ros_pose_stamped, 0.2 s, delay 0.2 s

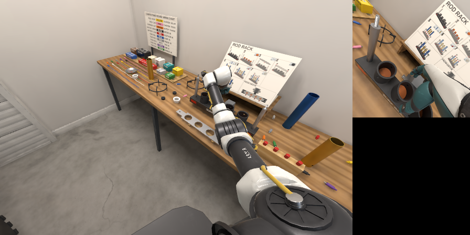R 576 -609 158, 0 0 -100, 51 -86 0, 86, tips 15 -4 124, 23 97 126, 6 98 126, -10 40 65, -22 39 59. Base. Head -28 42. Camera 85 -45 650, 63 -35 -70, -47 -88 2
pose: {position: {x: 0.5761, y: -0.6085, z: 0.1577}, orientation: {x: -0.964, y: -0.265, z: 0.000, w: 0.002}}
gripper: {position: 0.0859}
thumb: {thumb_x: 0.0155, thumb_y: -0.0035, thumb_z: 0.1245}
index: {index_x: 0.0233, index_y: 0.0973, index_z: 0.1257}
middle: {middle_x: 0.0064, middle_y: 0.0975, middle_z: 0.1255}
ring: {ring_x: -0.0099, ring_y: 0.0400, ring_z: 0.0647}
little: {little_x: -0.0216, little_y: 0.0393, little_z: 0.0592}
base: {forward: 0.0000, left: 0.0000, turn_left: 0.000}
head: {pan: -0.487, tilt: 0.733}

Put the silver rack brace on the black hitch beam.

pose: {position: {x: 0.5526, y: -0.5523, z: 0.1929}, orientation: {x: -0.973, y: -0.232, z: 0.001, w: -0.001}}
gripper: {position: 0.0861}
thumb: {thumb_x: 0.0155, thumb_y: -0.0043, thumb_z: 0.1245}
middle: {middle_x: 0.0063, middle_y: 0.0978, middle_z: 0.1258}
ring: {ring_x: -0.0099, ring_y: 0.0401, ring_z: 0.0658}
little: {little_x: -0.0212, little_y: 0.0393, little_z: 0.0590}
base: {forward: -0.0001, left: 0.0001, turn_left: 0.001}
